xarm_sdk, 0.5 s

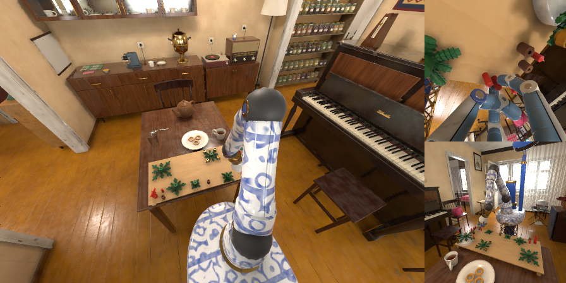R 373 -181 63, -1 -43 -90, -1 -90 43, 20, tips 0 29 103, 11 5 147, -11 4 146. Base. Head -18 47. Camera 16 126 778, 65 -21 -73, -31 -95 0
arm.set_servo_cartesian([373.1, -181.0, 63.1, 154.8, 0.3, -0.8])
arm.set_gripper_position(117)
arm.move_thumb(0.0, 28.9, 102.8)
arm.move_index(11.4, 5.3, 146.7)
arm.move_middle(-11.4, 3.5, 146.2)
base.move(0.0, 0.0, 0.0)
head.move(-17.9, 47.0)

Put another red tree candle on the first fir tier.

arm.set_servo_cartesian([429.9, -167.7, 115.7, 154.8, 0.1, -4.2])
arm.set_gripper_position(28)
arm.move_index(-0.5, 3.2, 141.2)
arm.move_middle(-0.2, 2.2, 141.3)
base.move(0.1, 0.0, 0.0)
